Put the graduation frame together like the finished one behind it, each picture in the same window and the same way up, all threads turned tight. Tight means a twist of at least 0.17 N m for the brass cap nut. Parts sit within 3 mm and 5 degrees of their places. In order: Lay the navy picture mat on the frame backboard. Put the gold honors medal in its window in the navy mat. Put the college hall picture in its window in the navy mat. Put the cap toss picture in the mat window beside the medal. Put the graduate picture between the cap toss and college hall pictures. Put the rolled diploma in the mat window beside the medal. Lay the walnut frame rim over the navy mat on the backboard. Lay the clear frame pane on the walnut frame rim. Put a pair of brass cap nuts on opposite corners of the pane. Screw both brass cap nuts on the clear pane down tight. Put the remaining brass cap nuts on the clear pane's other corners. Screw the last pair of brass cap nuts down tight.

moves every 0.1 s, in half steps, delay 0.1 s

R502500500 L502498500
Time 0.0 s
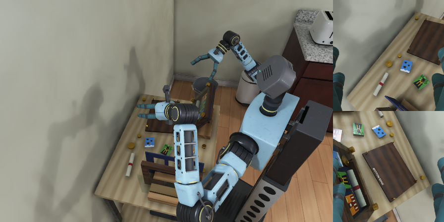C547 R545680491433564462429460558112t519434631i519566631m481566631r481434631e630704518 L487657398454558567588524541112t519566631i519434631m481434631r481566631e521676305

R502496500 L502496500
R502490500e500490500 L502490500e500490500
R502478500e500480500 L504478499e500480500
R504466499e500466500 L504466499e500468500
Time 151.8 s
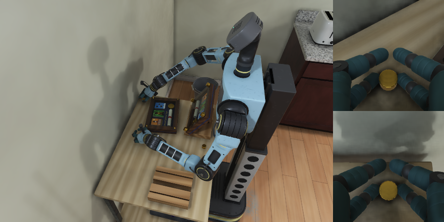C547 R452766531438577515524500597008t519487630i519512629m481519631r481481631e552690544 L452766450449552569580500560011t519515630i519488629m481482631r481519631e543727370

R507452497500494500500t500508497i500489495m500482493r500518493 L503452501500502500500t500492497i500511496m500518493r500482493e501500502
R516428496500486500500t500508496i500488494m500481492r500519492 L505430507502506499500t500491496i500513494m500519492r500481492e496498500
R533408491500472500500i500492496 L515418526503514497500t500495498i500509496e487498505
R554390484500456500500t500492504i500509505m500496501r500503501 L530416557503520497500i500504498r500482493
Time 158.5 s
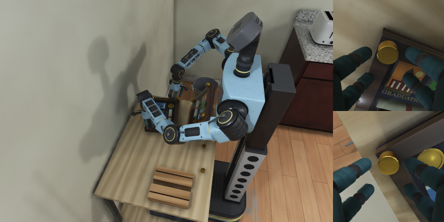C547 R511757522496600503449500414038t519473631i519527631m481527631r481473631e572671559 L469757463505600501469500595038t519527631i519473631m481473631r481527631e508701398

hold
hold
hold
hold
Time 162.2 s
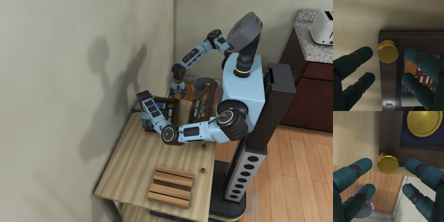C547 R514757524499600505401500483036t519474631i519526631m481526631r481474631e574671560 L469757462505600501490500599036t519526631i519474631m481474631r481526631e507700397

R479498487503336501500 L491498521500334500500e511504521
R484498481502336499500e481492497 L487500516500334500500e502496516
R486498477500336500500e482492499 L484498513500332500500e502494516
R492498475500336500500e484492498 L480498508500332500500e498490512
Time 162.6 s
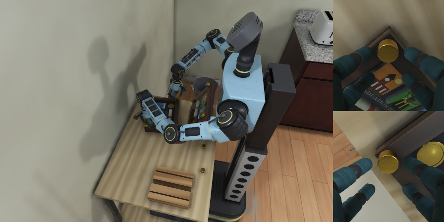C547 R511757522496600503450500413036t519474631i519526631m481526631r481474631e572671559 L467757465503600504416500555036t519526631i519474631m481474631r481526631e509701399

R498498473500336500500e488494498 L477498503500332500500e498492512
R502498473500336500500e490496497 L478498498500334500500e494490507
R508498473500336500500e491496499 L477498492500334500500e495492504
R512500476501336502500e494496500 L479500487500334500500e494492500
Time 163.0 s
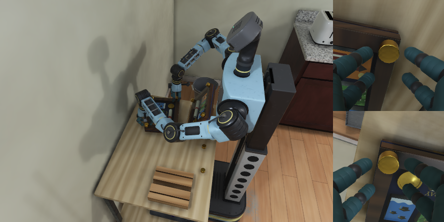C547 R510757518495600498534500406036t519474631i519526631m481526631r481474631e570670559 L463757466499600505405500469036t519526631i519474631m481474631r481526631e508700400

R517500478501338502500e496494500 L482500482500332500500e490490497
R522500485501338502500 L487500479500332500500e494494496
R523500488500336500500t500505500i500495500m500495500r500505500 L490500476500332500500t500495500i500505500m500505500r500494500e501502497
R526500494500336500500 L496500474500332500500e509512501
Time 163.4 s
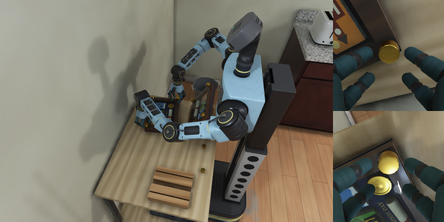C547 R513757516497600495590500455036t519474631i519526631m481526631r481474631e570669559 L461757464496600502454500411035t519526631i519474631m481474631r481526631e507699400

R524500496500344500500t500505500i500495500r500505500 L500500474500340500500t500495500i500505500m500505500r500494500e514516503
R519500499500384500500t500505500i500495500m500496500r500505500 L502498480501382502500t500495500i500505500m500505500r500495500
Rt500505500i500495500m500496500r500504500 Lt500499500i500502500m500502500r500498500
Rt499500500i500499500m500499500r500501500 L501498493500470500500t500496499i500507498m500507498r500493498
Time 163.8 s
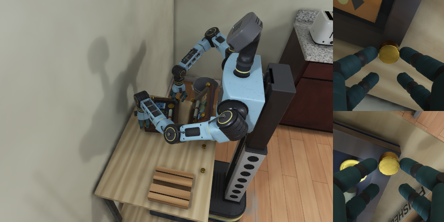C547 R516757516502600495594500533022t519481631i519520631m481520631r481481631e570668559 L460757460495600499533500406023t519520631i519480631m481481631r481518631e509702399

R504498498t500503499i500494498m500495498r500506498 L503500497500490500500t500492497i500513495m500513495r500487495
Rt500508497i500486495m500488496r500512495 Lt500487495i500519492m500518492r500481492
Rt500512495i500481492m500483493r500518492 Li500517493m500514494r500486494
Lt500487495i500518493m500509496r500491496
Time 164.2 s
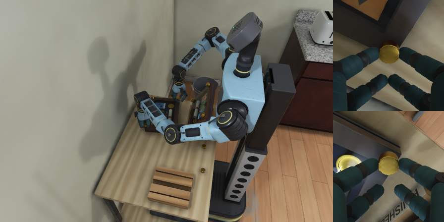C547 R516757516502600495593500537020t519482630i519518631m481509627r481492627e570668559 L460757460495600498537500407019t519518630i519483630m481493626r481505627e509702399

Rt500513496i500480493m500491497r500509497 Lt500487496m500507497
Rt500512496
hold
Ri500481493r500505498
Rt500510497i500483494m500496499r500503499 Lt500489496i500517494m500505498r500495498
Rt500509497i500486494m500498499r500501499 Lt500490497i500515495m500504499r500496499
Rt500508498i500487495m500500499r500499500 Lm500503499r500497499
Rt500507498i500489496m500501500r500499500 Lt500491497i500514495m500503499r500497499
Rt500506499i500490497m500502501r500498501 Lt500492497i500512496m500501500r500499499
Rt500506498 Lt500493498i500510497m500500501r500501500
R497498497500526500500t500507498 L503498501500526500500t500494498i500509497m500499500
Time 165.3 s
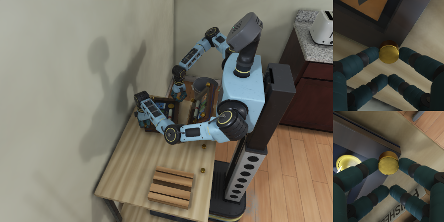C547 R516757516502600495593500537020t519482631i519518631m481509628r481492628e570668559 L460757460495600498537500407019t518518631i519482631m481492628r481507627e509702399

R491500495500572500500t500506498i500491497m500501500 L501498508500574500500m500499500
R485500495500616500500t500505498m500502500r500498500 L502498514500620500500r500501500
R480500498500644500500t500504499i500492498m500503501r500497501 L504498520500650500500t500493498r500499500
R479500502500658500500m500502501r500498501e492506497 L508498520500662500500i500511496m500502499
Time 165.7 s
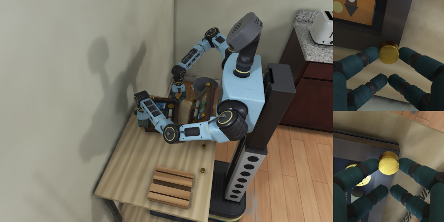C547 R514757515500600494599500490020t518482631i519518631m481511628r481491628e570669559 L460757462495600501489500401020t518518631i519482631m481491628r481507628e508700399

R480498508500662500500t500507498i500488496m500497499r500503499e492504497 L515498520500666500500t500491497i500513496m500503499r500497499
R483498511500664500500t500509497i499486495m500495498r500505498 L518498517500666500500i500512496
R485498517500664500500m500495498r500505498 L521498513502666499500t500492497r500498499
R490500519500664500500i499488496m500498500r500502500 L525498507502666499500i500510497m500501500r500499500
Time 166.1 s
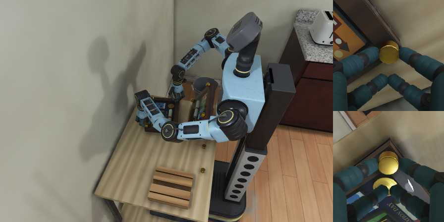C547 R511757517496600497557500418020t518482631i519518631m481508627r481493627e570670559 L462757465497600504416500446019t518518631i519483631m481493627r481506627e505697398

R496498521500664500500t500507498i499489497m500500501r500500501 L527498502502666499500t500493498
R500498522500664500500i499490497m500502501r500498501 L527498498500668500500t500492498e493490492
R506498521500664500500t500505499i499492498m500503501r500497501 L527498491500668500500e493492492
R512498519500664500500t500504499i499494498m500504501r500496501 L525498488500668500500m500501500
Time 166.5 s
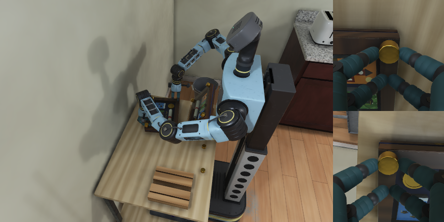C547 R510757521495600501474500404020t518482631i519518631m481509629r481492628e572671559 L466757466502600505405500531020t519518631i519483631m481492628r481507628e504695397

R516498517500664500500i499495498m500505501r500496501e504500500 L523498482500666500500t500493498i499509497m500499500r500501500
R519500514500664500500t501503499i499496498r500496501e504500500 L517498478500666500500t500494499i499507498m500498501r500502501
R523500510500664500500t501504499i499495499m500502501r500498501e504500500 L514498475502666499500t500496499i499506498m500497501r500504501
R526498505500664500500t501507498i499490497m500497499r500503499 L508498473502668499500i499505498m500496501
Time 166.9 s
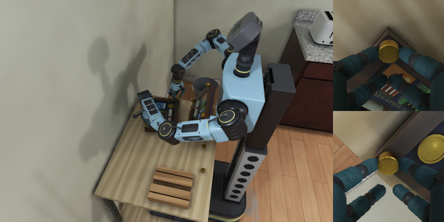C547 R512757524497600504414500449021t518481631i519518631m481513629r481488629e573671559 L469757464504600502454500589020t519518631i519482631m481491628r481508628e503694395

R526498500500664500500t500510497i499485495m500491497r500509497 L501500471500668500500t500497499i499504499m500496501r500504501
R526498494500664500500i499485495r500508497 L498498473500668500500i499503499m500496501r500504501
R524498490500664500500t500508498i499488496m500497499r500503499 L491498473500666500500t500496499i499507498m500501500r500499500
R522498485500664500500t500506498i499491497m500502501r500498501 L486498477500666500500t500494498i499511497m500504499r500496499
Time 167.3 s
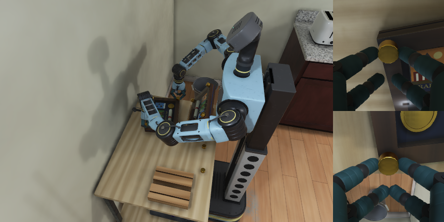C547 R517757524502600504410500543019t519482631i519518631m481508628r481494628e575672560 L469757459504600498550500586021t519518631i519481631m481487629r481512629e500690392

R520498481500664500500t500504499i499493498m500505502r500496502e502504499 L482498482500668500500t500492497i499513495m500507497r500493497
R514498477499664498500i499494498m500505502r500495502e497502499 L479498487500668500500t500493497i499512496m500505498r500495498
R511498474499664498500t500503499i499495498m500505501r500495501 L477498492500668500500t500495498i499510497m500501500r500499500
R505498474499664498500t500501499i499497499m500501500r500499500 L477498496500668500500t500497500i500505499
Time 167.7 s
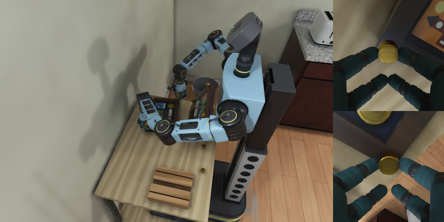C547 R519757521505600502464500593021t518482631i519519631m481512629r481490629e575673560 L466757457501600495597500526020t519518630i519482631m481492628r481507627e498688392

R500498474500664500500t501500500i500499500m500497499r500503499 L477498503500668500500t500500501i500499500m500499500r500501500
R499498481500612500500t500498500i500502500m500499499r500501499 L486498503500614500500t500502500i500498500m500497500r500503500
R502498495500518500500t500496500i500504500m500502500r500498500 L499498498500520500500t500504500i500496500m500495501r500505501e502506506
R504500509500428500500t500491500i500508500m500511501r500488501 L513498495500428500500t500508500i500492500m500488502r500513502
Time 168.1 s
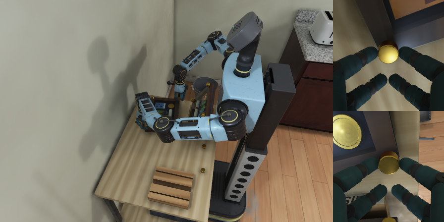C547 R519757518505600498539500592024t519480631i519521632m481512629r481490629e575674559 L462757457497600496587500451024t519520631i519479631m481490628r481509628e498684393

R503500518500372500500t500494500i500506500m500512502r500487502 L521500494500368500500t500506500i500494500m500487502r500514502
R500498522501348502500i500503500m500510502r500489502e496488502 L524498496500344500500i500497500m500489502r500512502
R496496521501340502500m500506501r500493501 L526498500500336500500m500493501
R490496519501338502500 L526496505500334500500m500496501r500504501
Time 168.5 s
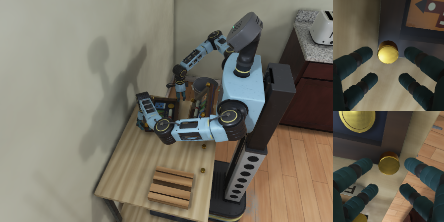C547 R519757521505600501468500595037t519474631i519527632m481524631r481477631e575673560 L466757457501600495598500522036t519526631i519474631m481477631r481523631e499688392

R487496516502336499500m500502500r500497500 L523496510500332500500
R482496514502336499500 L519498514500332500500r500502500
R480498510502336499500m500501500 L514498518500332500500m500499500
R478498505500336500500e488494498 L508498520500334500500e515522516
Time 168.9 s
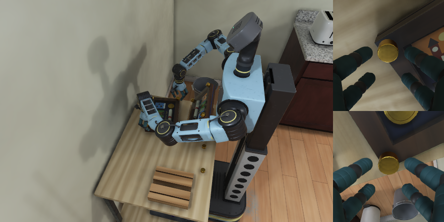C547 R517757524502600504411500546037t519474631i519527632m481525631r481474631e575672560 L468757459504600498554500584036t519526631i519474631m481475631r481525631e499690392

R478498498500336500500e487492499 L505498524500334500500
R478498494501336502500e484490498 L500500522500334500500
R478498488501336502500e483498496 L496500521500332500500
R481498484501336502500e486496497 L489500520500332500500
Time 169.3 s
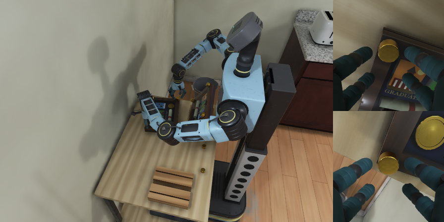C547 R513757524498600504408500462037t519474631i519527632m481526631r481474631e573671560 L469756463505600502468500595036t519526631i519474631m481474631r481526631e502693394

R485498480500336500500 L484498515500332500500
R491498478500338500500 L480498510500334500500
R496498474500338500500 L479498506500334500500
R499498472501336502500 L477500501500334500500
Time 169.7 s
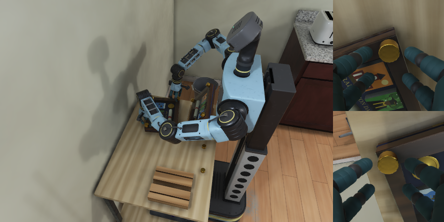C547 R510757521495600501480500402037t519474631i519527632m481526631r481474631e571670559 L466757466502600505403500524036t519526631i519474631m481474631r481526631e504695397

R504498472501336502500 L477498496501332502500
R509500475501336502500e491492499 L478500489501332502500
R514500477501336502500e488490498 L482500483500332500500
R520500481500336500500 L485500478500334500500
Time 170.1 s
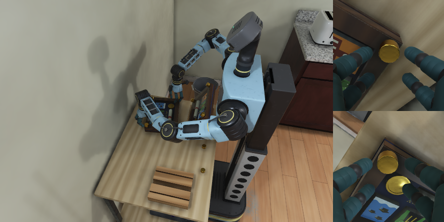C547 R511757517496600496563500422037t519474631i519527632m481526631r481474631e570670559 L462757465497600504420500440036t519526631i519474631m481474631r481526631e505697398

R524500486500336500500 L488500477500334500500e516520508
R525500492500336500500t500505500i500494499m500495500r500505500 L494500474500334500500t500495500i500506500m500505500r500495500
R526500496501338502500 L498500475500332500500
R521500498501362502500t500505500i500494500m500495500 L501500476500358500500t500495500i500506500m500505500
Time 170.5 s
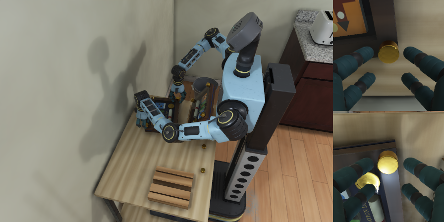C547 R514757515499600494599500487032t519476631i519524631m481524631r481476631e570669559 L460757462495600501485500401031t519524631i519476631m481476631r481524631e507699399

R516500498500408500500t500505500i500495500m500495500r500505500 L503500481500406500500t500495500i500506500m500505500r500496500
R508498499t500504500i500496500m500495500r500505500 L503500490m500504500r500496500
Rt500502499i500497499m500497499r500503499 Lt500499500i500502499m500501500r500499500
Rt500506498i500490497m500491497r500508497 Lt500495498i500510497m500507498r500493498
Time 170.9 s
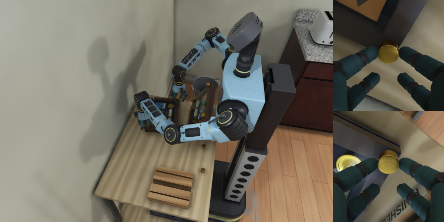C547 R516757515502600495593500537022t519481631i519519631m481518631r481482631e571669559 L460757460495600499536500407022t519519631i519481632m481482631r481519631e509701399

Rt500511495i500483493m500485494r500514494 Lt499490496i500517494m500514495r500487495
Rt500513495i500481492m500484493r500516493 Lt499487495i500520492m500517493r500483493
R497498497501526502500t500513495i500480492m500488495r500512495 L503498501501526502500r500488495
R490500496500572500500t500513496m500494498r500507498 L501500508501574502500t500487495i500521491r500492497
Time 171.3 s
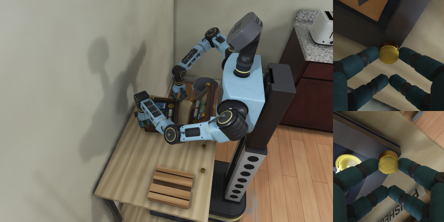C547 R516757515502600495594500535019t519482630i519518631m481506626r481493626e571669559 L460757460495600499535500406019t518518631i519482631m481494626r481507626e509701399

R483500496500618500500r500506498e493500499 L500500515501620502500t500488496i500519492m500504498r500496499
R480500499502646499500 L502500521500650500500t500489496i500518493m500503499r500497499
R478498505502658499500t500512496i500482493m500495498r500505498 L506498521500660500500i500517493
R480500508500662500500t500510497i500484494m500497499r500503499 L513498521500664500500t500490497i500516494m500502499r500498499
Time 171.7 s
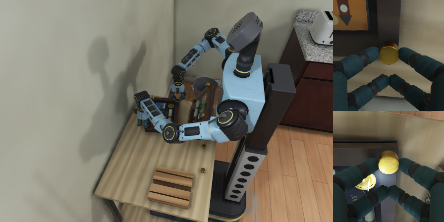C547 R514757515499600495598500480019t519482631i519518631m481506627r481494627e570669559 L460757462495600501478500402019t518518630i519482631m481494627r481507627e508700399

R482498514500664500500t500509497i500486495m500499499r500501500 L518498517500666500500m500502499
R488498518500664500500t500508498i500487496m500500499r500499500 L522498512501668502500
R491498521500664500500i500489496m500501500r500499500e502504499 L525498509500668500500t500490497i499515495m500502500r500499500e492488497
R496498521500664500500t500507498m500501501e502502499 L526498505500668500500i499514495m500501500e494490496
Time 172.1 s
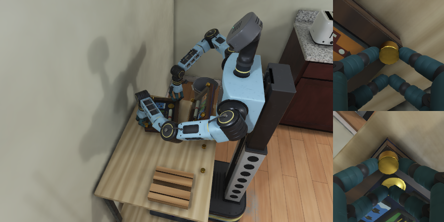C547 R511757518496600497548500412020t519482631i519518631m481507627r481492627e570670559 L463757465497600505411500455019t519518631i519483631m481494627r481507627e505697398

R502500521500664500500i500489497m500501501r500499501e502504499 L527498498500666500500t500491497i499514495r500500501
R506500521500664500500i500490497e504504500 L527500493500666500500i499513495m500499500r500501500
R512498519500664500500t500507498m500501500r500499501e507502501 L525500488502666499500t500492498i499511496r500501500
R516498517500664500500t500506498i500491497m500502500r500498500 L523498482502668499500t500493498i499510497m500498501r500502501
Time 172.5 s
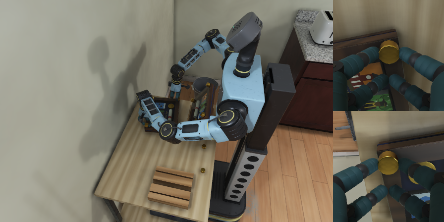C547 R511757522496600502453500411020t518482631i519518631m481508628r481491628e571671559 L467757465502600504414500551020t519518631i519482631m481493627r481508627e503695396

R521498513500664500500i500492497r500498500 L519498477500668500500i499511497
R523498510500664500500t500505499m500502501r500498501 L514498475500668500500i499511496r500501500
R526498505500664500500t500507498i500489497m500499500r500501500 L508498473500668500500i499511496
R527498498500664500500t501509497i500486495m500496499r500504498 L502500473499668498500
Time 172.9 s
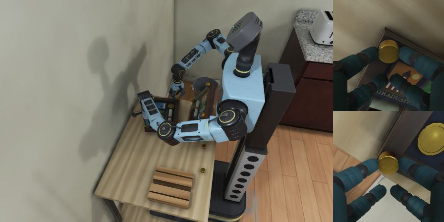C547 R513757524498600505405500468020t518482631i519518631m481510628r481489629e573671559 L469757462504600501475500597020t519518631i519482631m481492628r481510628e502693394

R526498494500664500500i500487495r500504498 L498498473500668500500i499510496m500499500r500501500
R525498488500664500500t501507498i500488496m500499500r500501500e502502499 L492498475500666500500
R522498485500664500500t500506498i500490497m500502501r500498501 L486498477500666500500
R520498479500664500500t500505498i499491497m500503501r500497501 L482498482500666500500t500493498i499513496m500501500r500499500e494486500
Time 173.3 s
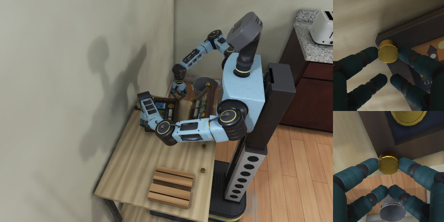C547 R518757524503600504421500561020t519482631i519518631m481508628r481491628e575672560 L468757458503600496568500573020t519517631i519481631m481491628r481510628e499689392

R514498477500664500500i499492497m500504501r500497501 L479498485500668500500i499515495m500502499r500498499
R509498475500664500500t500504499r500497501 L477498492500668500500t500493498i499515495m500503499
R504498472500664500500t500502500i500496499m500501500r500499500 L477498496500668500500t500496499i500507498m500501500r500499500
R498498473500664500500t500500501i500499500m500498499r500502499 L477498503500668500500t500499500i500499500m500499501r500501501
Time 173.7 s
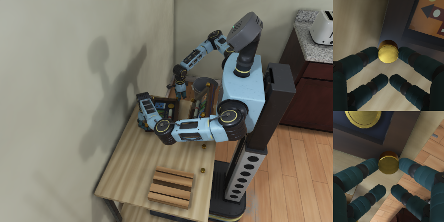C547 R519757520505600500496500600021t518482631i519519631m481511629r481489629e575673559 L464757457499600495600500493020t519518631i519481631m481493628r481509627e498686392

R499498481500612500500t500498500i500502500m500500499r500500499 L486498503500614500500t500502500i500497500m500496501r500504501
R502500495500518500500t500496500i500504500m500503500r500497500e493498499 L499498498500520500500t500504500i500496500m500494501r500506501
R504500509500430500500t500492499i500507499m500511501r500489501 L512498493500428500500t500508500i500493500m500487502r500511502
R503498518500372500500t500494500i500505500m500513503r500488503 L521500494500370500500i500495500m500487502r500511502
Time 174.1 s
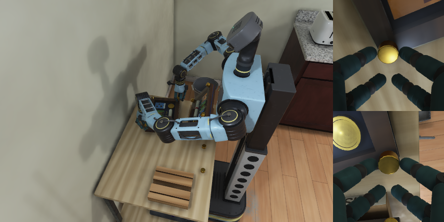C547 R519757518505600498534500594027t518479631i519522631m481512628r481488628e575674559 L463757457498600496589500455027t519521631i519478631m481488629r481513628e498685393

R500498522500348500500m500511502r500490502 L524500496500344500500m500489502r500510502
R496496521500340500500m500507502r500493502 L526498500500336500500m500493501r500507501e509522501
R491496521500338500500m500504501 L526496505500334500500e510524503
R488496518500336500500 L523496510500332500500
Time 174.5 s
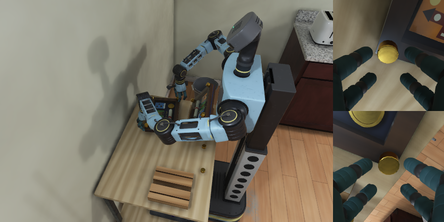C547 R518757522504600502448500586036t518474631i519526631m481524631r481476631e575673560 L467757457502600495590500543036t519526631i519474631m481476631r481524630e499688392

R484496513502336499500 L519496516500332500500
R480498508502336499500m500501500r500499500e487494499 L515498520500332500500m500499500
R477498503501336502500e487492499 L511498521500334500500
R476498499501336502500e487492499 L505500522500334500500r500501501
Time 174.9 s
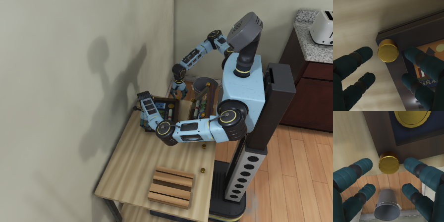C547 R516757524502600505403500526036t518474631i519526631m481525631r481475631e575672560 L469757460505600498534500594036t519526631i519474631m481475631r481525630e500690392

R478498494500336500500e484492498 L498498522500332500500
R480498489500336500500 L493500520500332500500
R482498483500336500500 L489498520500332500500
R485500480501336502500 L484500515500334500500
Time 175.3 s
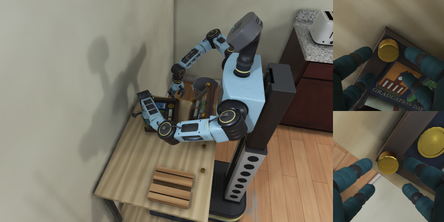C547 R512757523497600503425500434036t518474631i519526631m481526631r481474631e572671559 L468757464504600503439500579036t519526631i519474631m481474631r481526631e502693395

R488498477501336502500 L480498510500334500500
R494498474501336502500 L479498506501334502500e515516516
R499498472500336500500 L478498500501332502500
R507498474502336499500e486494497 L478500494500332500500
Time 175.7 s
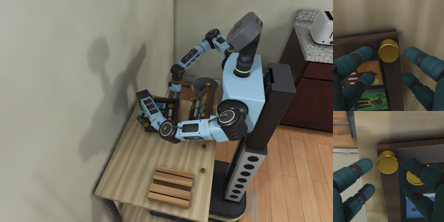C547 R510757520495600500502500400036t518474631i519526631m481526631r481474631e571671559 L465757466500600505400500502036t519526631i519474631m481474631r481526631e504695397

R511500474500338500500e489488500 L478500489500332500500
R514500477501338502500 L481500484500334500500
R518500482500338500500 L484500481500334500500
R523500486501336502500 L488500477500334500500
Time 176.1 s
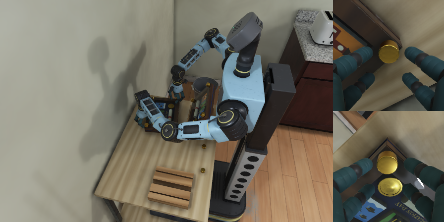C547 R512757516496600496570500429036t518474631i519526631m481526631r481474631e570670559 L462757465497600504427500431036t519526631i519474631m481474631r481526631e506697398

R524500490500336500500t500505500i500495500m500495500r500505500 L494502474500332500500t499495500i500506500m500505500r500494500
R526500496500336500500 L500500474501332502500
R521498498500362500500t500506500i500495500m500495500r500505500 L504500477500358500500t500495500i500506500r500494500
R515498500500408500500t500506500i500495500m500495500r500505500 L504498483501406502500t500495500i500506500m500504500r500495500
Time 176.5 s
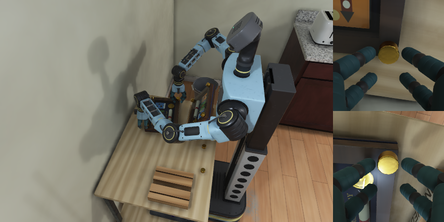C547 R516757515501600495598500517026t518479631i519521631m481521631r481479631e571669559 L460757461495600500517500401026t518522631i519479631m481479631r481521631e508700398

Rt500501500i500499500m500499500r500501500 Lt500497500i500502499m500502500r500498499
Rt500504498i500493498m500494498r500506498 Lt500497499i500507498m500505499r500494498
R503500497t500509496i500486495m500487495r500512495 Lt500493497i500514495m500512496r500487495
Rt500513495i500480492m500481493r500518493 Lt500488495i500520492m500518493r500481492
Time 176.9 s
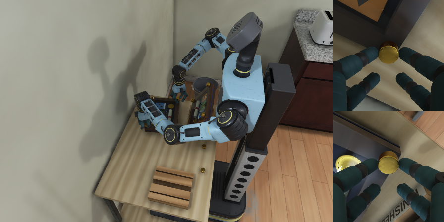C547 R516757516502600495593500537020t518482630i519518631m481515629r481485629e571669559 L460757460495600499537501407020t518518631i519482631m481484630r481514629e509701398

Rm500486494 Lr500485494
Rt500513496 L501498497t500488496i500520492m500510496
R501498497500508500500m500495498r500506498 L501498497500508500500m500507497
R494498496500548500500i500481492e493496499 L500498504500550500500
